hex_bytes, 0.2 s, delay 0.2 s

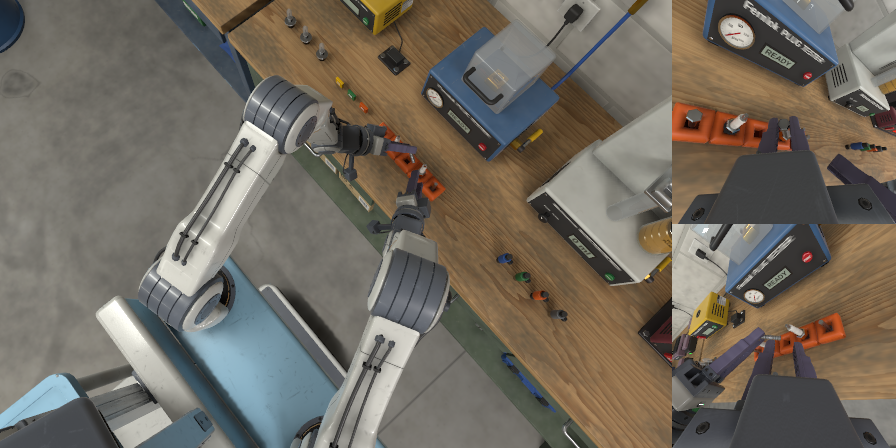R 199 979 323, 26 58 77, 36 68 -64, 24. L 186 999 414, 82 56 12, 53 -66 -54, 14. Camera 1983, 1 98 22, 100 -1 0

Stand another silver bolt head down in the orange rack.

7C578A80881F6B5AD1B328067F47857967EB447FFF
